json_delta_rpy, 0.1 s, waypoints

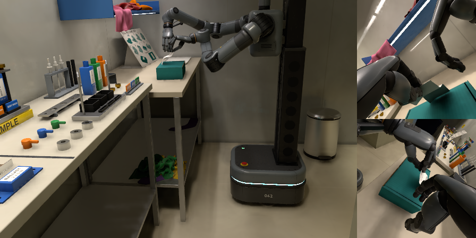R 631 -158 950, -1 -6 -100, -1 100 -6, 52, tips 17 12 123, 27 81 125, 6 81 124, -16 81 121. L 601 -26 957, 63 19 -76, -73 -20 -65, 0, tips 16 -39 123, 24 -48 124, 6 -51 125, -12 -43 118. Base. Camera 223 1885 1187, 17 -93 -33, -98 -17 -5

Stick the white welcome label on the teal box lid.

{"right": {"position": {"x": -1.1, "y": 0.1, "z": 0.8}, "rotation": {"roll": 0.1, "pitch": -0.2, "yaw": 0.0}, "thumb": {"thumb_x": -0.2, "thumb_y": 0.1, "thumb_z": 0.0}, "index": {"index_x": 0.1, "index_y": -0.2, "index_z": 0.0}, "middle": {"middle_x": 0.0, "middle_y": 0.3, "middle_z": -0.1}, "ring": {"ring_x": -0.2, "ring_y": 1.0, "ring_z": 0.2}}, "left": {"position": {"x": -35.3, "y": -0.9, "z": -40.0}, "rotation": {"roll": 0.4, "pitch": -6.7, "yaw": -0.1}, "thumb": {"thumb_x": 7.2, "thumb_y": -35.2, "thumb_z": -19.1}, "index": {"index_x": -2.0, "index_y": 25.0, "index_z": -15.0}, "middle": {"middle_x": 0.0, "middle_y": 11.9, "middle_z": -6.9}, "ring": {"ring_x": -0.1, "ring_y": 0.1, "ring_z": -0.1}}, "base": {"forward": 0.8, "left": 0.0, "turn_left": 0.0}}
